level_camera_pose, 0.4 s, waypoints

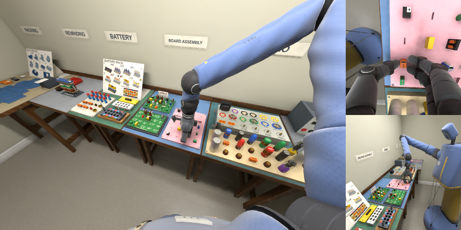R 75 569 412, 1 100 0, 34 0 94, 19, tips 0 -21 177, 15 21 178, -15 20 178. Base. Head -7 43. Camera 1424, 0 68 73, 100 0 0
R519642353501600500534500594019t500500500i500500500m500500500 B500500500 E500500

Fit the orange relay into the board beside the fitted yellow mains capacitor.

R519642353501600500534500594000t500505500i500492500m500495500 E501500
